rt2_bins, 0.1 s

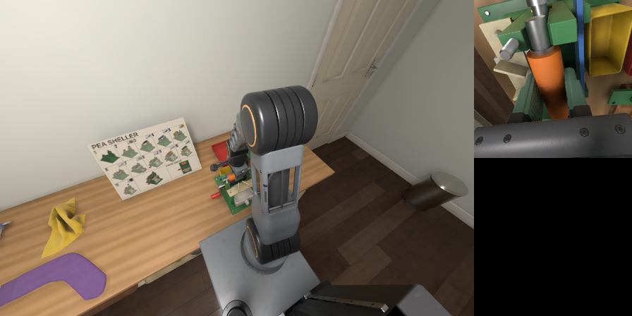R 364 -56 138, 0 0 -100, 100 0 0, 29. Base. Camera 7 131 756, 56 -29 -78, -46 -89 0

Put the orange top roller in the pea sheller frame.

0 128 128 125 128 128 128 252 128 128 128
